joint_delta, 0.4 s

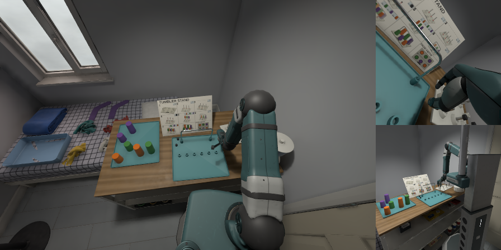R joints -6 57 120 -43 -11, 566 66 116, 19 -9 -98, 95 26 16, 16, tips 15 25 124, 16 68 126, 6 44 74. Torso joints 815. Base. Camera 13 188 959, 60 12 -79, 20 -98 0

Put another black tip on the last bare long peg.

R379504509518452499t500501500i500500500m500500500 B500500500
